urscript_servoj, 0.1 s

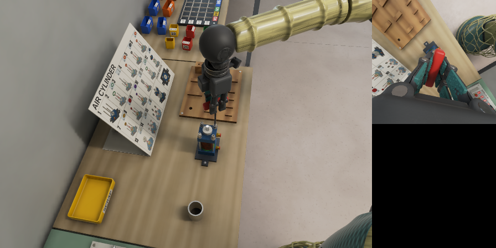R joints 146 43 56 107 -51 -90 -2, 633 -203 246, 0 0 -100, -79 61 0, 16. Torso joints 453. Base. Camera 403 275 921, 33 -46 -83, -86 -51 -7
servoj([2.5522, 0.7591, 0.9833, 1.8626, -0.8951, -1.5626, -0.0283])
rq_move(218)
set_torso([0.453])
set_base([0.000, 0.000, 0.0000])

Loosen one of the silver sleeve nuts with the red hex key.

servoj([2.4882, 0.7903, 1.0706, 1.8654, -0.9287, -1.6015, -0.4834])
rq_move(255)
